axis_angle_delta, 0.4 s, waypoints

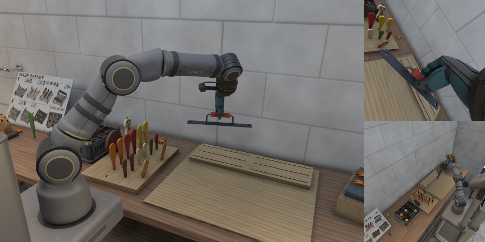R 508 -280 294, 1 -1 -100, 93 37 1, 9, tips 13 27 104, 18 49 105, 4 49 105. Base. Camera -414 -556 657, 84 38 -38, 42 -91 1

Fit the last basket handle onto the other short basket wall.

position: 1.0 15.4 7.7; rotation: -0.02 -0.01 1.00 16.8; gripper: 0.0; thumb: 0.1 1.1 -0.3; index: -0.1 -0.7 -0.3; middle: 0.0 -0.4 -0.2
base: 0.0 0.0 0.0
